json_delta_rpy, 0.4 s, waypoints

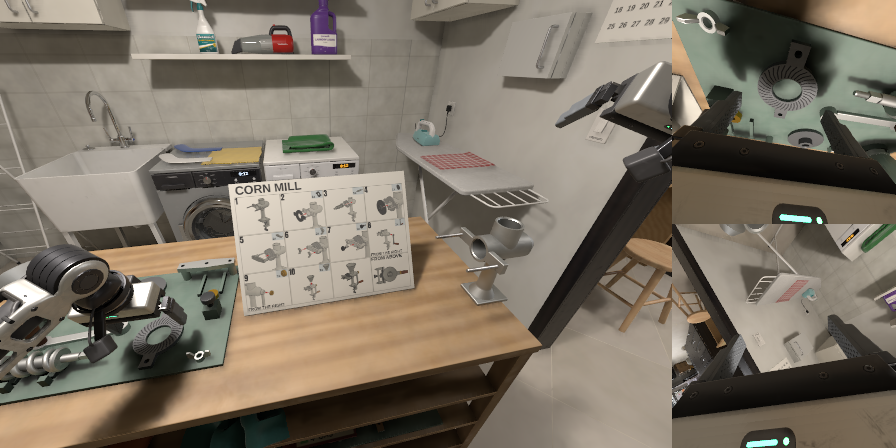R 596 -269 1264, 88 0 -47, 18 93 33, 110. L 355 454 923, 31 14 -94, -41 91 0, 106. Base. Head 14 32. Camera 127 21 1354, 82 20 -53, 24 -97 0

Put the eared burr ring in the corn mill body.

{"right": {"position": {"x": 0.1, "y": 0.1, "z": -0.1}}, "left": {"position": {"x": 7.2, "y": 5.6, "z": -38.8}, "rotation": {"roll": 0.0, "pitch": 0.0, "yaw": 0.5}}, "head": {"pan": -0.1, "tilt": 0.0}}
